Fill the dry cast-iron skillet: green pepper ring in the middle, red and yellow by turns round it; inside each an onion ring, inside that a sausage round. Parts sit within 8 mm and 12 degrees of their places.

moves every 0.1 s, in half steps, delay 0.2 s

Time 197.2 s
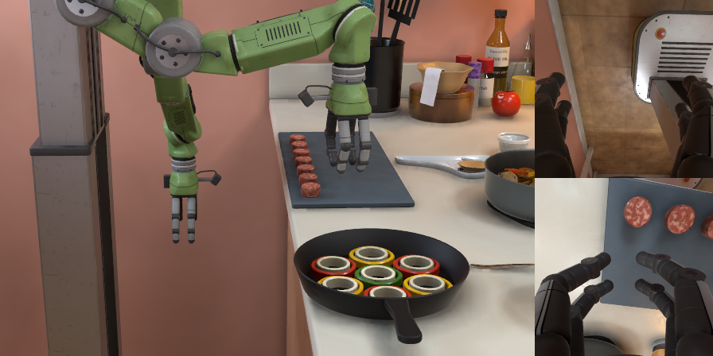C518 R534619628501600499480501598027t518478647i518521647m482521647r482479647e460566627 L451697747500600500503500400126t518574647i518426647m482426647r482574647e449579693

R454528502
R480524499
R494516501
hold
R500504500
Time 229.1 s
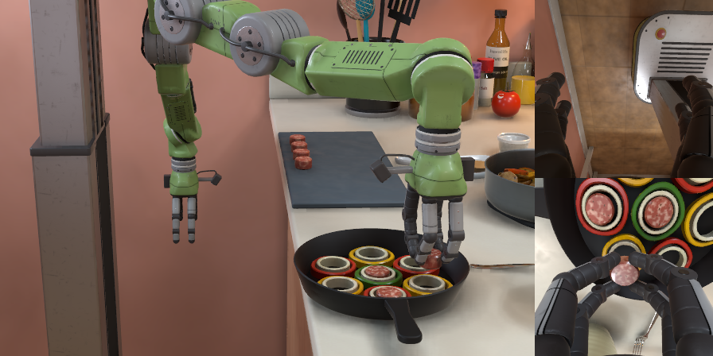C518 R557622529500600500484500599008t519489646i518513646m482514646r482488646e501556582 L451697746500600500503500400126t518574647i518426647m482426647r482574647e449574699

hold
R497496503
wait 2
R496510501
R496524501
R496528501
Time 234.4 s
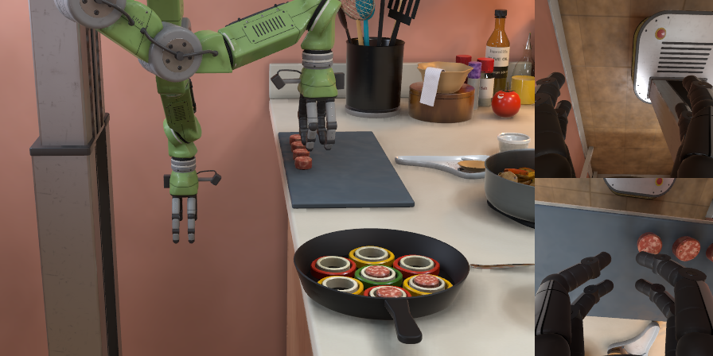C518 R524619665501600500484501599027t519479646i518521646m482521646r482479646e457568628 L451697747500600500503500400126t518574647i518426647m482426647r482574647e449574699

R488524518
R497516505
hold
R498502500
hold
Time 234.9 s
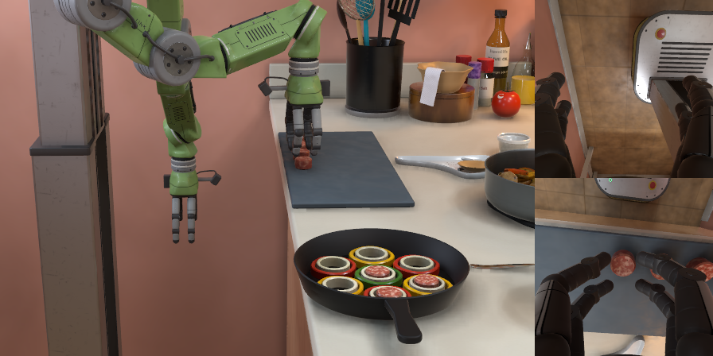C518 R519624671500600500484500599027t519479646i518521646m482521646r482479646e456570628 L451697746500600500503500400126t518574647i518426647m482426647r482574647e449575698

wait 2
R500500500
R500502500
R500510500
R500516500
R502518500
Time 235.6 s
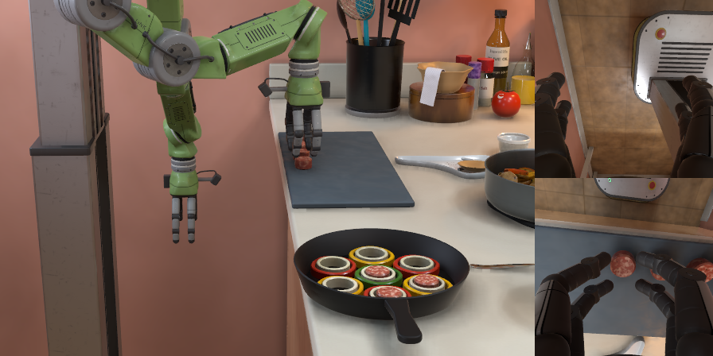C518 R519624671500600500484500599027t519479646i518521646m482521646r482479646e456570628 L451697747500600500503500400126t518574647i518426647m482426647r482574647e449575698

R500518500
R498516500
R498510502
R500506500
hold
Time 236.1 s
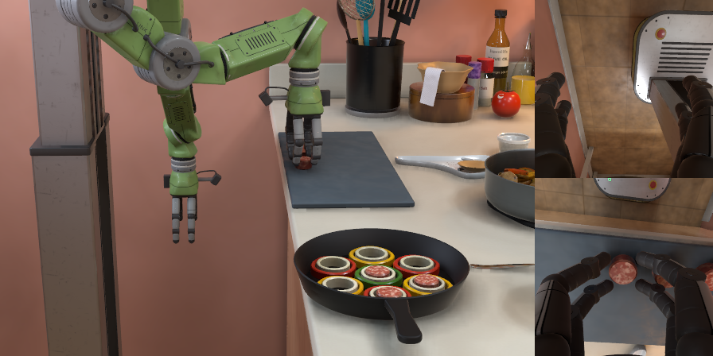C518 R519629672500600500484500599027t519479646i518521646m482521646r482479646e456572628 L451697747500600500503500400126t518574647i518426647m482426647r482574647e449575698

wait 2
Rt500505500i500495500m500496500r500505500
hold
Rm500496500
Rt500505500i500495500m500496500r500505500
Ri500495500m500496500r500505500
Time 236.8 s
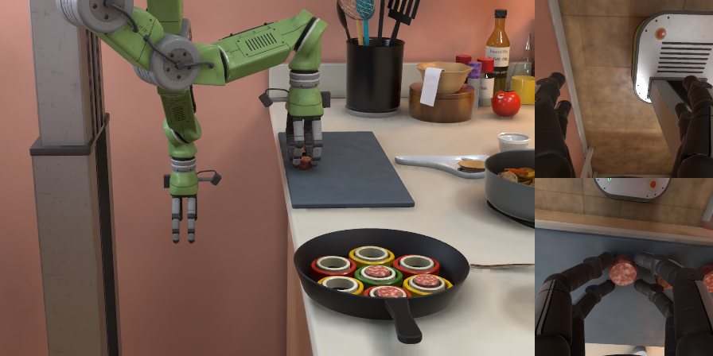C518 R519630671500600500484500599020t519482646i518519646m482519646r482482646e456572628 L451697747500600500503500400126t518574647i518426647m482426647r482574647e449575698

Rt500504500i500495500m500496500
Rt500505500i500499500m500495500r500502500
Rt499500500m500498500r500499500
Rt499503499i500494498m500495498r500506498
Rt500503498i500493497m500495497r500507497
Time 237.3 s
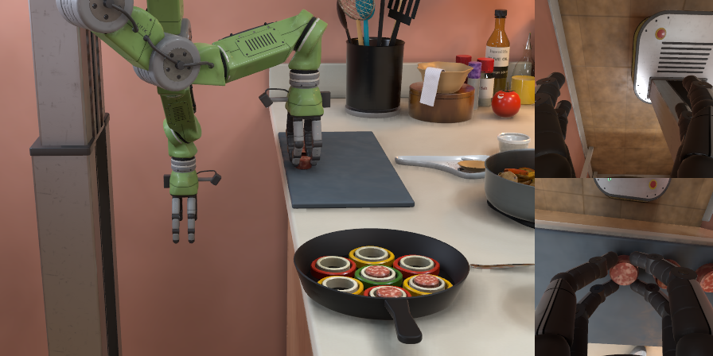C518 R519630671500600500484500599011t519487647i518514647m482515647r482486647e456572628 L451697747500600500503500400126t518574647i518426647m482426647r482574647e449575698

Rt500504498i500494498m500495498
Rt500502499m500496499r500505499
Rr500505499
Rm500496499
Rt500502499r500505498
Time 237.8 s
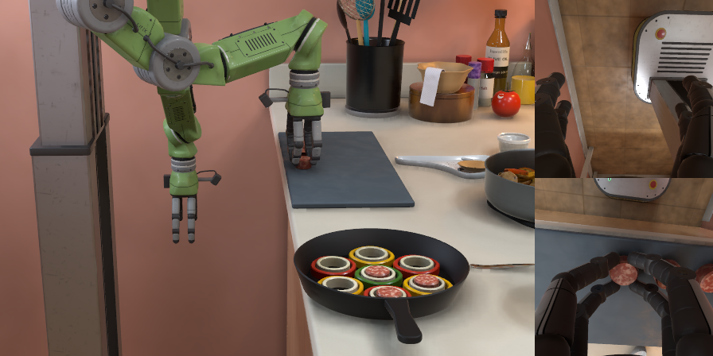C518 R519630671500600500484500599007t519489646i518512646m482513646r482487646e456572628 L451697747500600500503500400126t518574647i518426647m482426647r482574647e449575698

hold
hold
R500502498
hold
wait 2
R498480500
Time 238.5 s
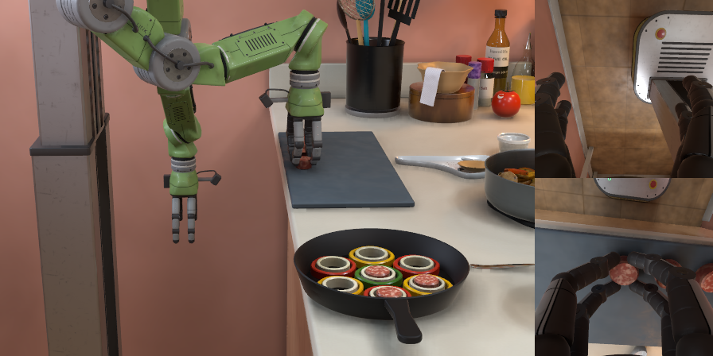C518 R519630671500600500484500599007t519489646i518512646m482513646r482488646e456572628 L451697747500600500503500400126t518574647i518426647m482426647r482574647e449575698

R501460494
R520448474
R541452448
R556466425
R562484409498500500500
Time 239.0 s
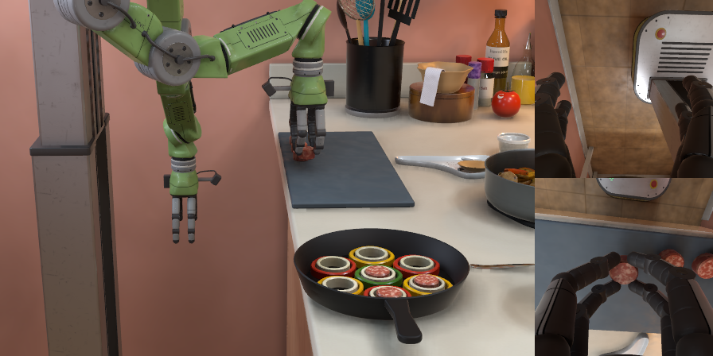C518 R522622668500600501484499599006t519489646i518512646m482513646r482488646e456570628 L451697747500600500503500400126t518574647i518426647m482426647r482574647e449575698

R563496402
R562498399
R556500396t499502499i500495498m500496498r500505498
R553498395
R547498394
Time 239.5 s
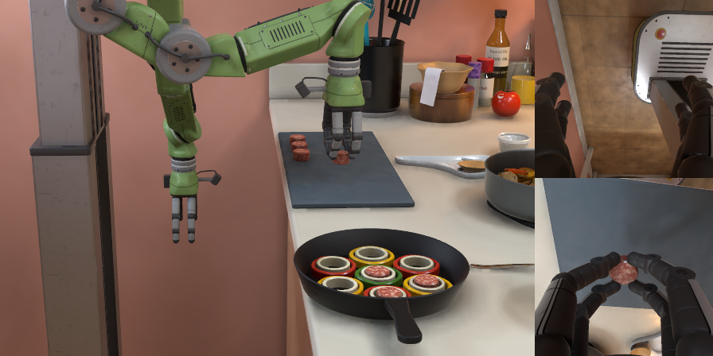C518 R538619644500600501484499599006t519489646i518512646m482513646r482488646e462569629 L451697747500600500503500400126t518574647i518426647m482426647r482574647e449575698

R545498391
R541500390
R537500390
R532498388
R528498385
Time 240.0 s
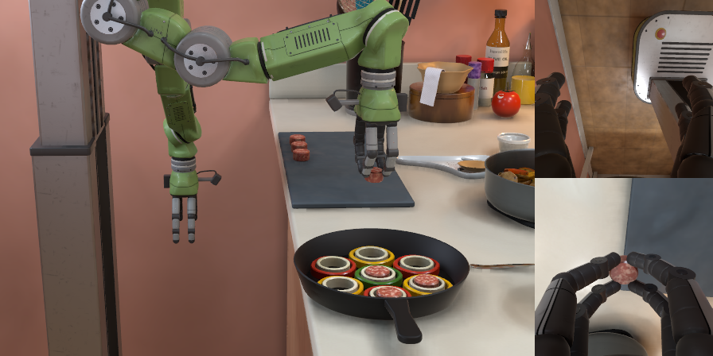C518 R549619616500600501484499599006t518489645i518511646m482512646r482488646e473569625 L451697747500600500503500400126t518574647i518426647m482426647r482574647e449575698

R522498384
R518498385
R515498387
R512498384
R506498384
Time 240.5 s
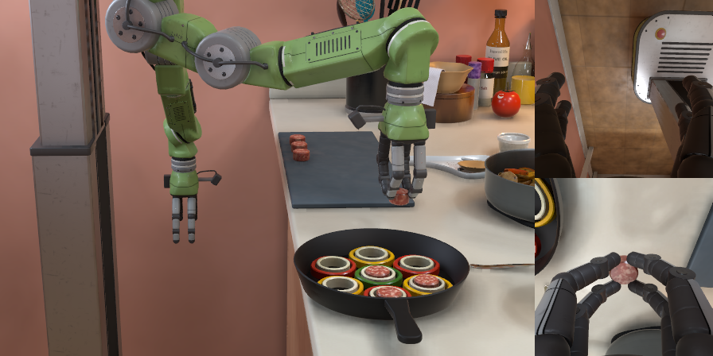C518 R556619586500600501484499599006t518489645i518511646m482512646r482488646e484568615 L451697746500600500503500400126t518574647i518426647m482426647r482574647e449575698

R503498386
R499500389
R496500399
R495504421
R496506446
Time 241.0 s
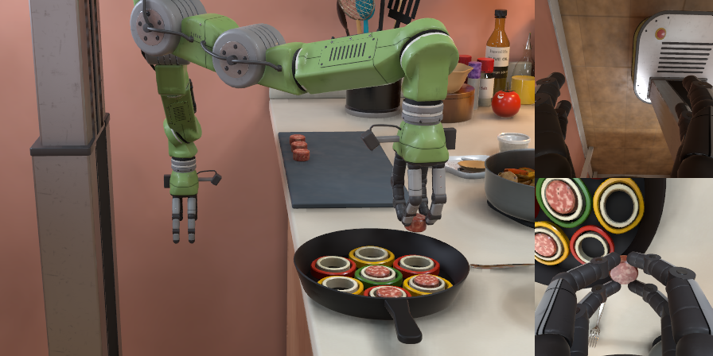C518 R557619559500600501484499599006t518489645i518511646m482512646r482488646e493565600 L451697746500600500503500400126t518574647i518426647m482426647r482574647e449575698

R496508472
R497508493t500502500i500496499m500497499r500504499
hold
R499502504
R500500502498500500500
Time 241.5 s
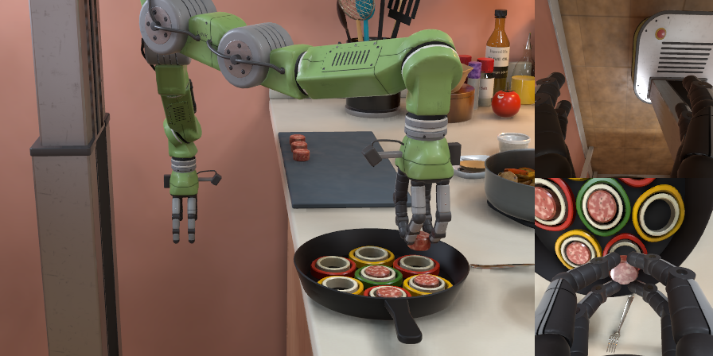C518 R557621546500600500484500599006t519489646i518511646m482512646r482488646e496563593 L451697746500600500503500400126t518574647i518426647m482426647r482574647e449575698

hold
hold
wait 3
R497496503
R497494505
hold
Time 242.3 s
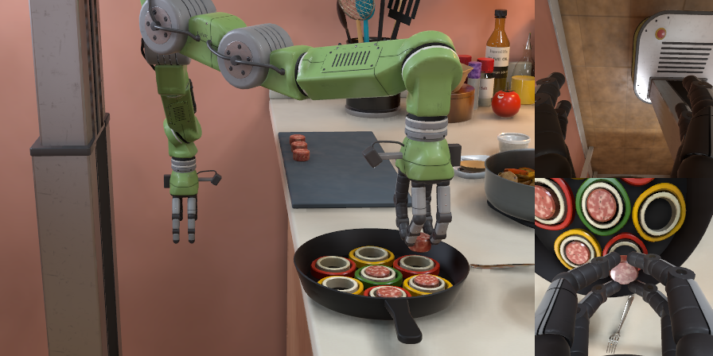C518 R557622546500600500484500599006t519489646i518511646m482512646r482488646e496564594 L451697746500600500503500400126t518574647i518426647m482426647r482574647e449575698

hold
hold
R496510501
R496524501
R496530501
R496524501500500500500
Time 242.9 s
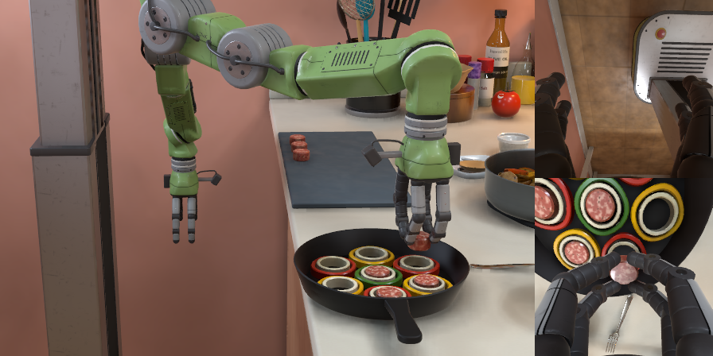C518 R556622547500600500484500599006t519489646i518511646m482512646r482488646e495564594 L451697746500600500503500400126t518574647i518426647m482426647r482574647e449575698

R498518502
R498514502
R500508502
R498504502
Rt500499500i500499499m500499500r500501499
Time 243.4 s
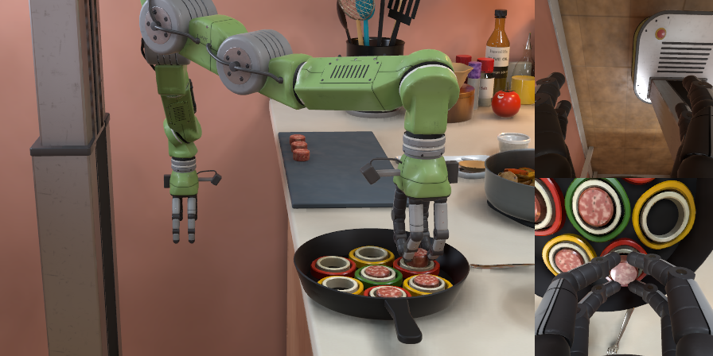C518 R556628547500600500484500599006t519489646i518511646m482512646r482488646e495566594 L451697746500600500503500400126t518574647i518426647m482426647r482574647e449575698

Rt500495500i500504500m500504500r500496500
Rt500492500i500508500m500507500r500493500
Rt500492501i500508501m500507501r500493501
hold
hold
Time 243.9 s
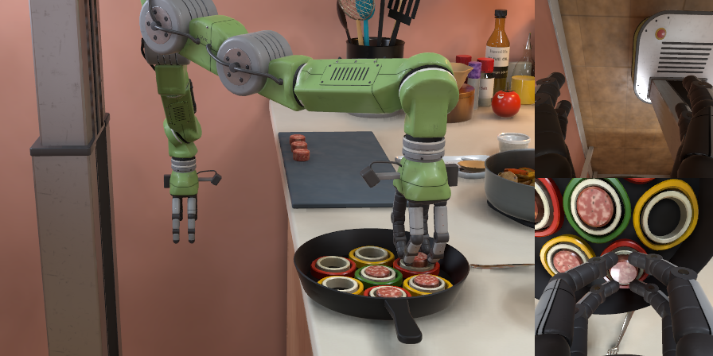C518 R556629546500600500484500599010t519487646i518513646m482514646r482486646e495566594 L451697746500600500503500400126t518574647i518426647m482426647r482574647e449575698

Rr500499500
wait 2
R497476503
R497456512t500498500i500502500m500502500r500498500
R499448541e493500521 Le500498500
R499454576e487508540
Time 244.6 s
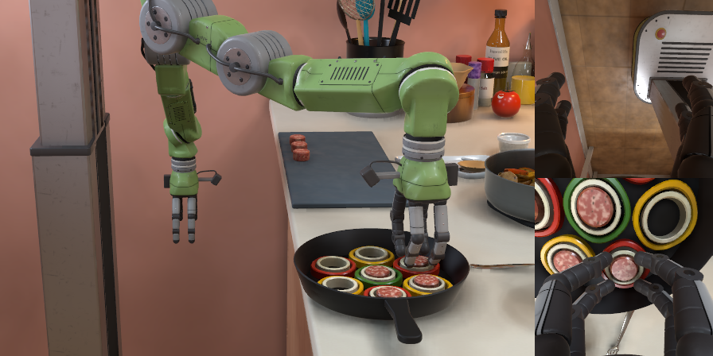C518 R556628547500600500484500599023t519480647i518519647m482520647r482481647e495566594 L451697746500600500503500400126t518574647i518426647m482426647r482574647e449575698

R497470604 Le498500498
R494484616
R491496621
R489498621
R487500620502502500500
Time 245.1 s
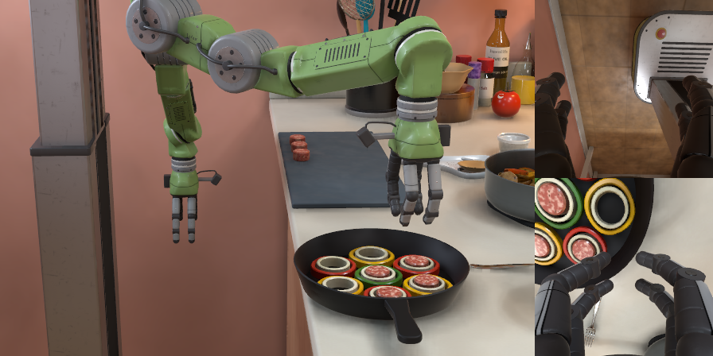C518 R556619566500600499484501599027t519478647i518521647m482521647r482479647e490568605 L451697746500600500503500400126t518574647i518426647m482426647r482574647e449575698

R483502619
R481500621
R477500620
R475500619
R471500619
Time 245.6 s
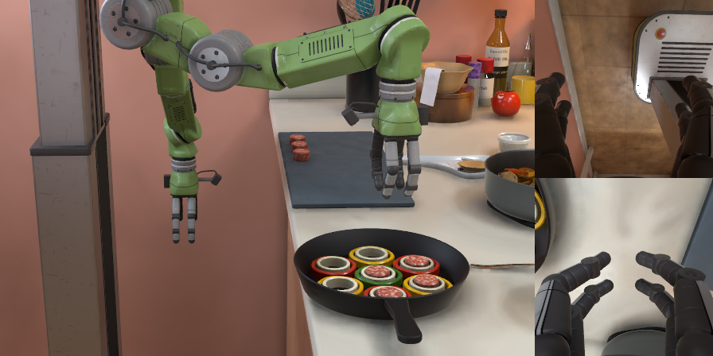C518 R553619593501600499485501599027t519478647i518521647m482521647r482479647e480570618 L451697746500600500503500400126t518574647i518426647m482426647r482574647e449575698

R470500616504502501500
R466500615e468500524
R462500614e469502520
R458500613
R456500613
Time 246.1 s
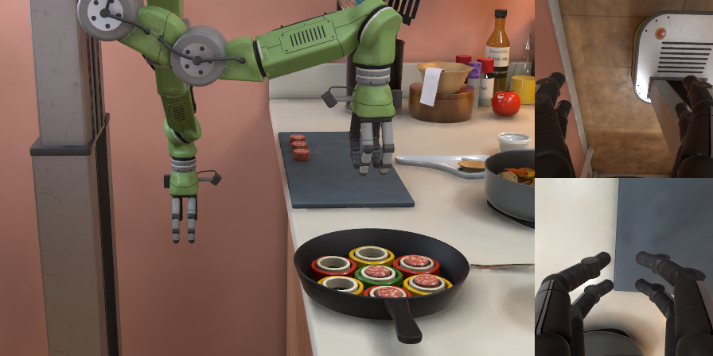C518 R546618626501600499486501599027t519478647i518521647m482522647r482479647e470569626 L451697747500600500503500400126t518574647i518426647m482426647r482574647e449575698

R454502613
R450502612502502502500
R449502609
R445500606
R443500606
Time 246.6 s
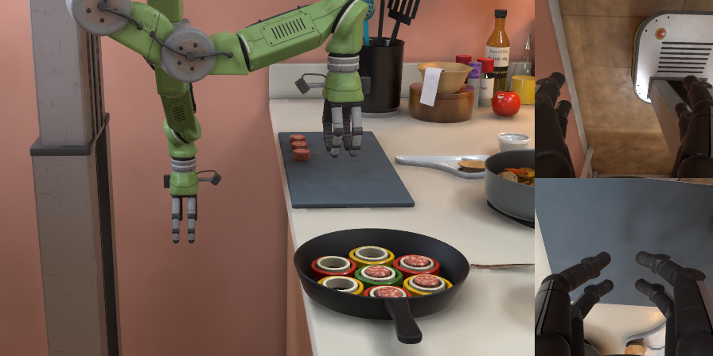C518 R535618654500600499486501599027t519478647i518521647m482522647r482479647e463568630 L451697747500600500503500400126t518574647i518426647m482426647r482574647e449575698

R443506600
R447512590
R458522566
R474528541502502500500
R487524520
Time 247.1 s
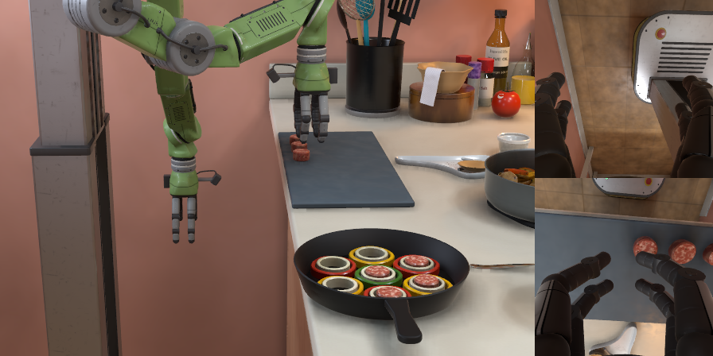C518 R522619680500600499486501599027t519478647i518521647m482522647r482479647e462566633 L451697747500600500503500400126t518574647i518426647m482426647r482574647e449575698

R495514505
R498506500
hold
R498502500
hold
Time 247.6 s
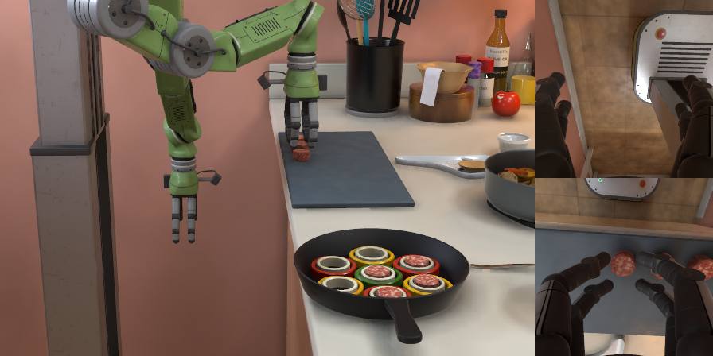C518 R518624686500600500487500599027t519478647i518521647m482522647r482479647e462568634 L451697747500600500503500400126t518574647i518426647m482426647r482574647e449575698

hold
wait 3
R500500498
hold
R500500498
hold
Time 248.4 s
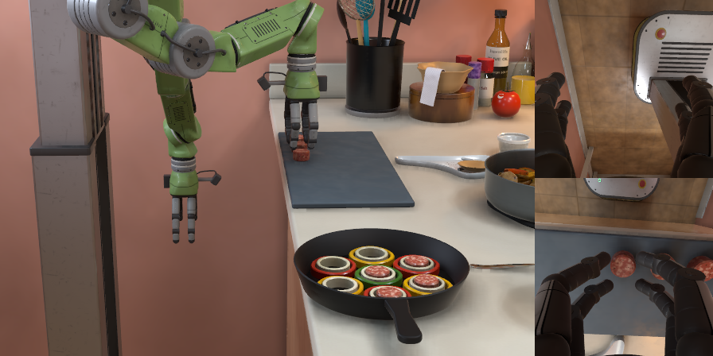C518 R518625686500600500487500599027t519478647i518521647m482522647r482479647e462568634 L451697747500600500503500400126t518574647i518426647m482426647r482574647e449575698

hold
R498508500
R498518500
R500520500
R500518500
R500514500
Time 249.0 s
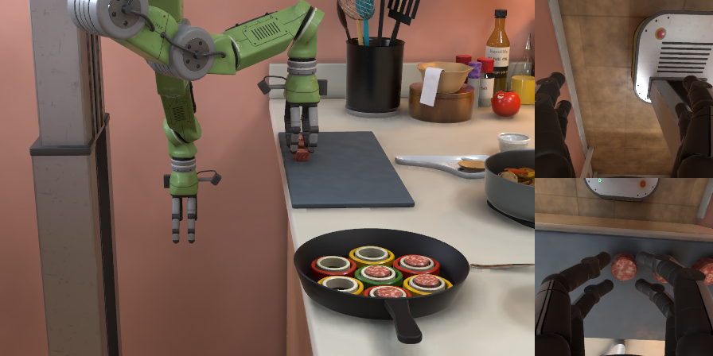C518 R518627685500600500487500599027t519478647i518521647m482522647r482479647e462569634 L451697747500600500503500400126t518574647i518426647m482426647r482574647e449575698

R500510500
R498506500
hold
hold
Rt500504500i500497500m500497500r500504500
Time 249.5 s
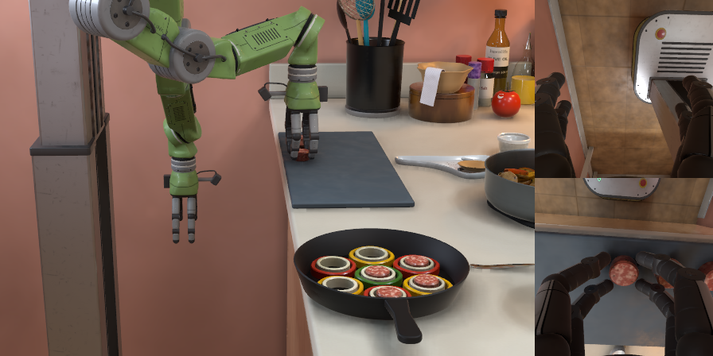C518 R519630685500600500487500599027t519478647i518521647m482522647r482479647e462570634 L451697747500600500503500400126t518574647i518426647m482426647r482574647e449575698

Rt500506500i500495500m500494500r500506500
Rt500506500i500495500
Rt500506500i500494500m500494500r500506500
Rt500506500i500494500m500494500r500506500
Rt500506500i500494500m500494500r500506500
Rt500503499i500497499m500496499r500504499
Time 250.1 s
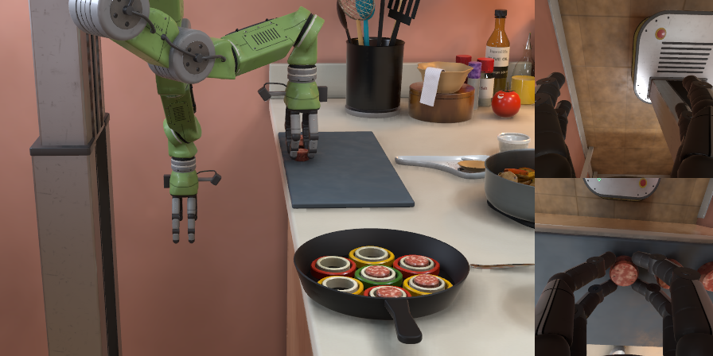C518 R518630685500600500487500599015t519485647i518516647m482516647r482484647e462570634 L451697747500600500503500400126t518574647i518426647m482426647r482574647e449575698

Rt499504498i500493497m500493497r500507497
hold
Ri500494497r500505497
R500500500t500503498i500495498
hold
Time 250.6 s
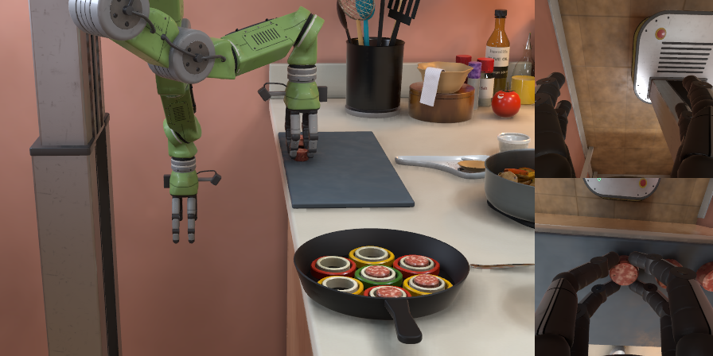C518 R518630685500600500487500599009t519488647i518513647m482513647r482488647e462570634 L451697747500600500503500400126t518574647i518426647m482426647r482574647e449575698

hold
R498480500
R501460494
R516448475e501486496
R533450452e503490495
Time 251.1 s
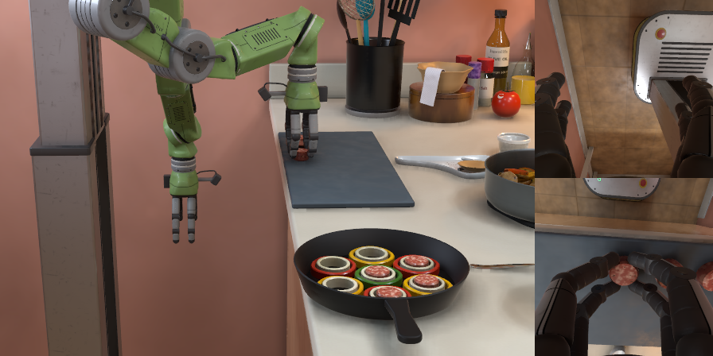C518 R518630685500600500487500599008t519488646i518512646m482513647r482488646e462570634 L451697747500600500503500400126t518574647i518426647m482426647r482574647e449575698

R547466431
R554482414500500500500
R557494404
R553498401
R549500400
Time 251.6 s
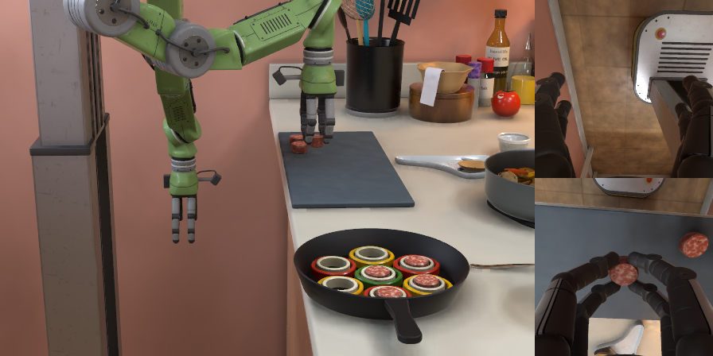C518 R527619672500600501487499599008t519488646i518512646m482513647r482488646e463567632 L451697747500600500503500400126t518574647i518426647m482426647r482574647e449575698

R546500398
R540500396
R536500395
R533500393
R529500392
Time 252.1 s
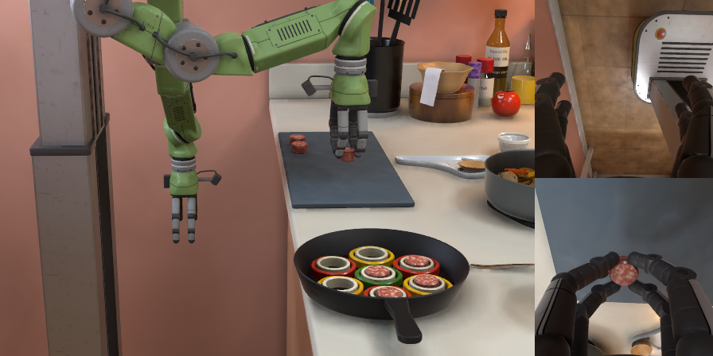C518 R539619649500600501487499599008t519488646i518512646m482513647r482488646e466568629 L451697747500600500503500400126t518574647i518426647m482426647r482574647e449575698

R522500392
R517500391
R513500390e522512476 Le500498500
R507500389
R503498388
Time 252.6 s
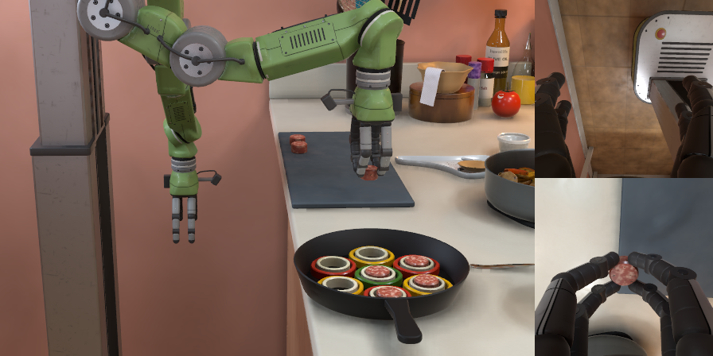C518 R547619618500600501487499599008t519488646i518512646m482513647r482488646e472569625 L451697747500600500503500400126t518574647i518426647m482426647r482574647e449575698

R499498389
R492500390
R488498389
R484498390
R481500393
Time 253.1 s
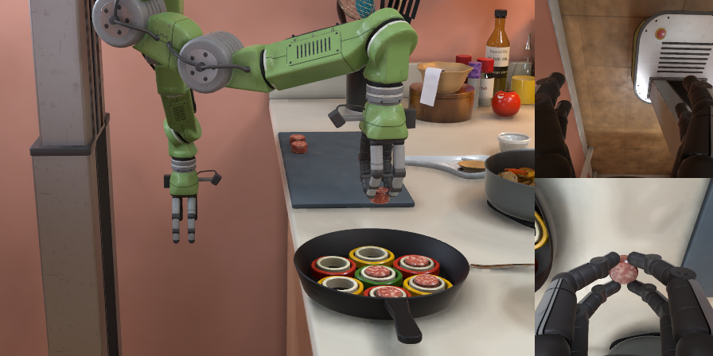C518 R548619592500600501487499599007t519489646i518512646m482511646r482488646e477570617 L451697746500600500503500400126t518574647i518426647m482426647r482574647e449575698

R478500399
R478500409
R479504430
R484508451
R491508475
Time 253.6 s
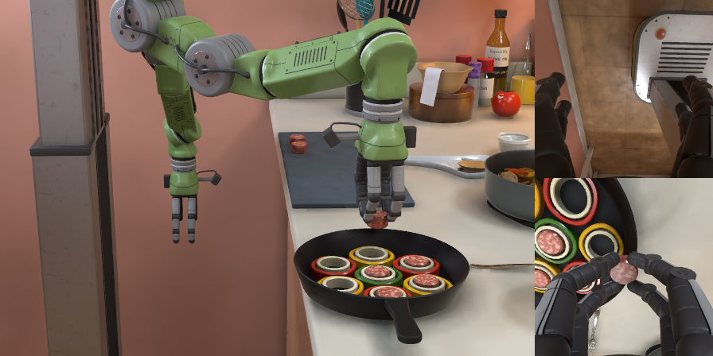C518 R543620562500600501487499599007t519489646i518512646m482511646r482488646e481570606 L451697746500600500503500400126t518574647i518426647m482426647r482574647e449575698

R495506493
R497504503
hold
hold
R500498502
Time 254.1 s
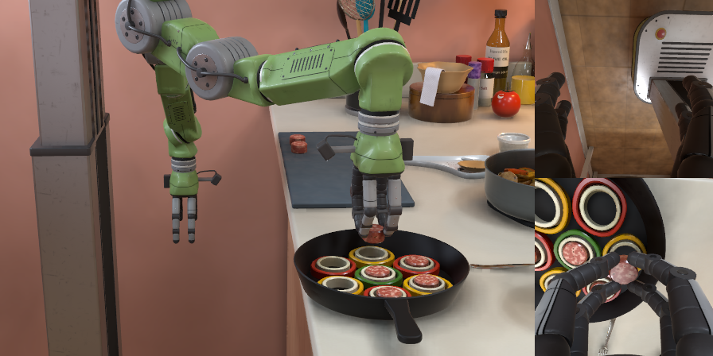C518 R541622555500600501487499599007t519489646i518512646m482511646r482488646e482570603 L451697746500600500503500400126t518574647i518426647m482426647r482574647e449575698

hold
hold
R498498502
hold
hold
R497496503
hold
Ri500497499m500496498r500503500
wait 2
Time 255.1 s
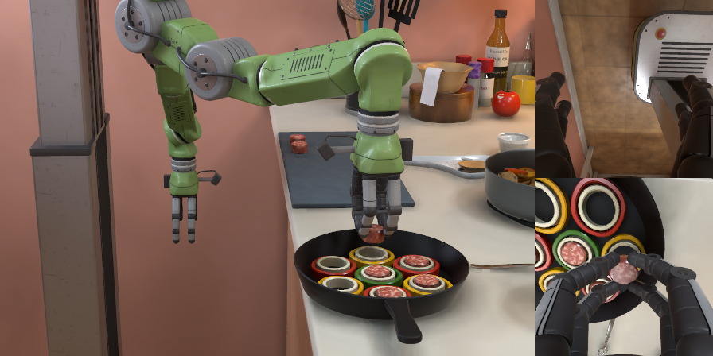C518 R541622555500600501487499599007t519489646i518512646m482511646r482488646e482570603 L451697746500600500503500400126t518574647i518426647m482426647r482574647e449575698

R495510503
R495522503
R496526501
R498522502
R498518502
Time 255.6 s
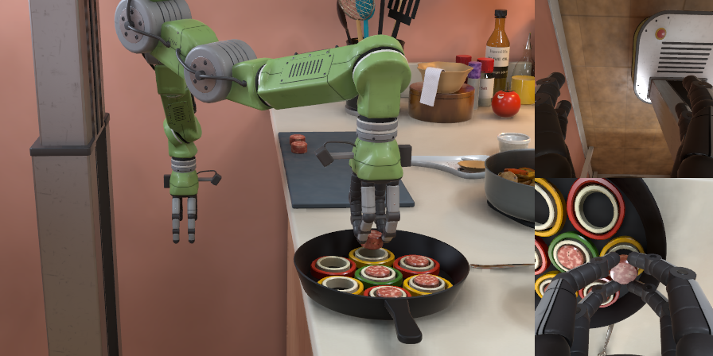C518 R540625555500600501487499599007t519489646i518512646m482511646r482488647e481572604 L451697746500600500503500400126t518574647i518426647m482426647r482574647e449575698

R498514502
R498506502
R497502503t500502500m500498499
Rt500501500i500499500m500499500r500501500
Rt500499500i500501500m500501500r500499500
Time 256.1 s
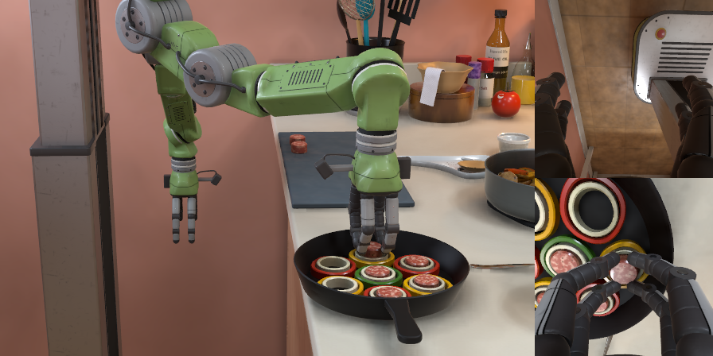C518 R540629555500600501487499599007t519489646i518512646m482511646r482488647e481573604 L451697746500600500503500400126t518574647i518426647m482426647r482574647e449575698

Rt500498500i500501500m500501500r500498500
Rt500498500i500502500m500502500r500497500
Rt500497500i500503500m500503500r500497500
Rt500495500i500506500m500506500r500494500
Ri500505500
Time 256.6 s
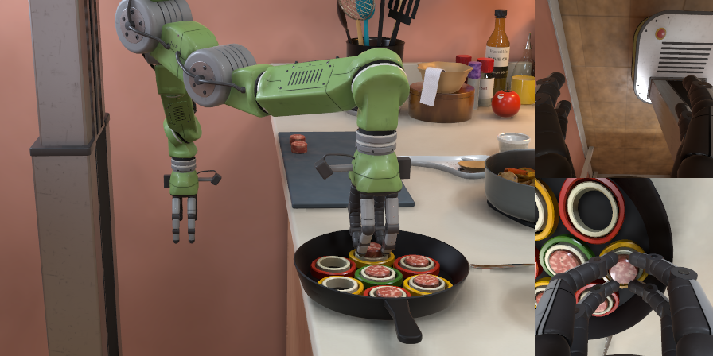C518 R540629555500600501487499599011t519487646i518514646m482513646r482486647e481573604 L451697746500600500503500400126t518574647i518426647m482426647r482574647e449575698

Rt499496500
Rm500503501
hold
hold
R500480502
R500460508t500498501i500503501m500502500r500498500
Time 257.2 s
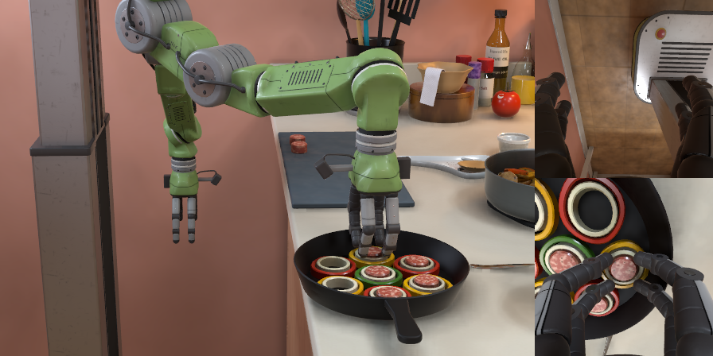C518 R540629555500600501487499599022t518481646i518519646m482519647r482481647e481573604 L451697746500600500503500400126t518574647i518426647m482426647r482574647e449575698

R506450536
R513454569t500498500i500502500
R520468595
R521484607e488504542 Le500498500
R518496613
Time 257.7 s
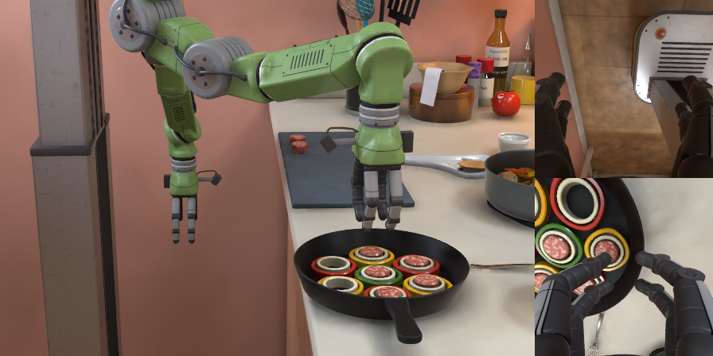C518 R542621562500600500487500599026t518479647i518521647m482521647r482479647e480570607 L451697746500600500503500400126t518574647i518426647m482426647r482574647e449575698

R515498614
R511498613
R507500614
R503500615
R498500616
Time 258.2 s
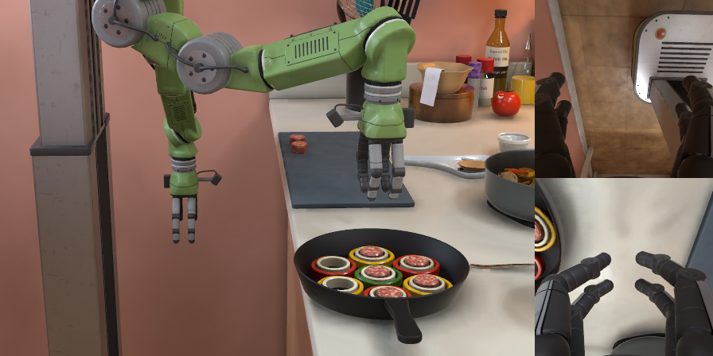C518 R547619593500600500487500599027t518479646i518521646m482521647r482479647e476571618 L451697746500600500503500400126t518574647i518426647m482426647r482574647e449575698

R494500616
R492500615
R488500614
R483500613
R479500612
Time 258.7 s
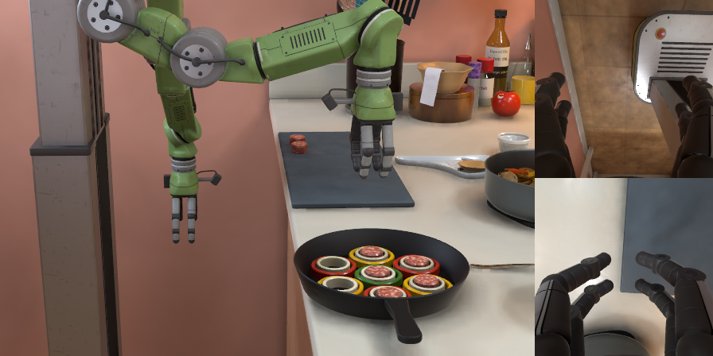C518 R547619622500600499487501599027t518479646i518521646m482521647r482479647e471570625 L451697747500600500503500400126t518574647i518426647m482426647r482574647e449575698

R475500611
R471502610
R467500609
R463500609
R459500608
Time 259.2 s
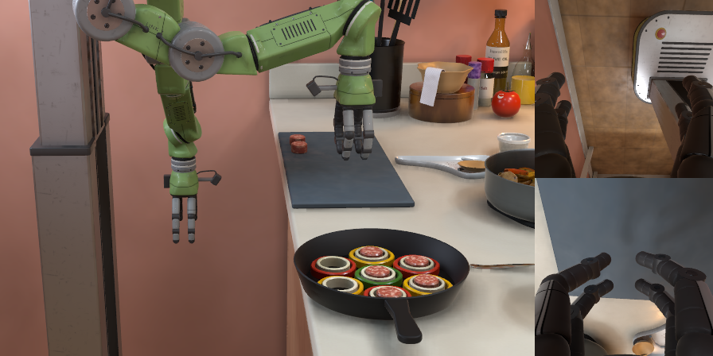C518 R541619651500600499487501599027t518479646i518521646m482521647r482479647e468568630 L451697747500600500503500400126t518574647i518426647m482426647r482574647e449575698

R456500605
R452500604
R450500603
R446502601
R446506592
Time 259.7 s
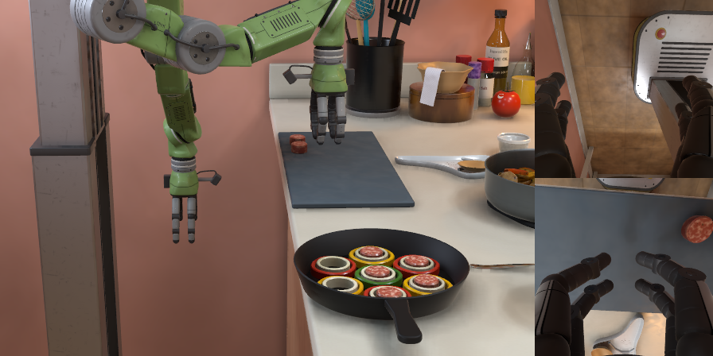C518 R530619678500600499487501599027t518479646i518521646m482521647r482479647e467566635 L451697747500600500503500400126t518574647i518426647m482426647r482574647e449575698

R448512583
R462520559
R477526536
R488524516
R497514505
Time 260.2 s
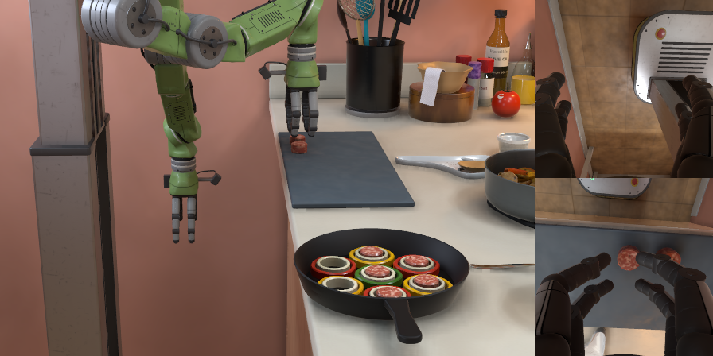C518 R519621698501600499487501599027t518479646i518521646m482521647r482479647e467565641 L451697747500600500503500400126t518574647i518426647m482426647r482574647e449575698

R498506500500500500500
R498502498
hold
hold
hold
hold
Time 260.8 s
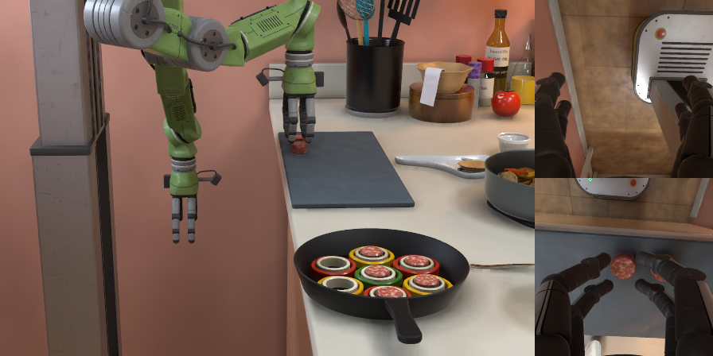C518 R518625700500600500487500599027t518479646i518521646m482521647r482479647e467566642 L451697747500600500503500400126t518574647i518426647m482426647r482574647e449575698

hold
R500500498
hold
R500500498
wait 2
R498506500
R500514500
R500518500
